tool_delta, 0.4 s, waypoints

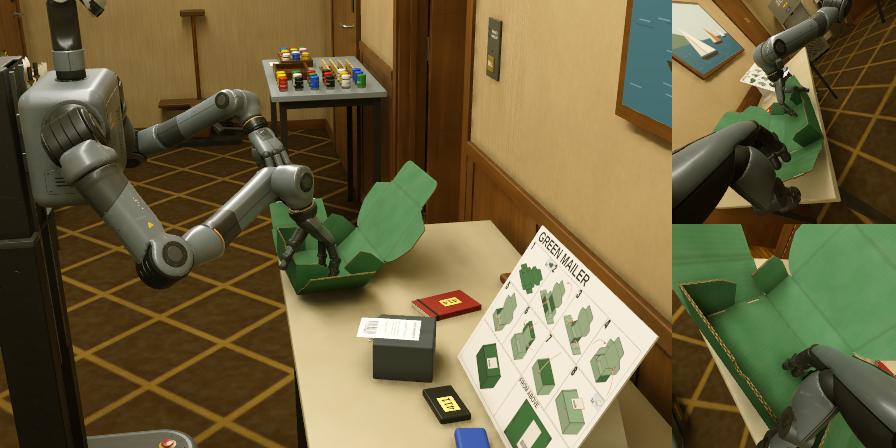R -86 765 1705, -31 93 -19, 80 36 47, 96, tips 18 -9 122, 29 106 124, 6 107 125, -18 107 121. L -181 653 2023, 17 99 -2, -53 11 84, 35, tips 17 -21 124, 26 -73 125, 6 -72 125, -15 -74 121. Base. Camera 1605, -1 36 93, 100 2 0

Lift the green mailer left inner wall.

R498502512504500500500t501501500i500500500m500511498r500500500 L467417517496492520495t500496500i500504500m500502500r500503500 B500500500
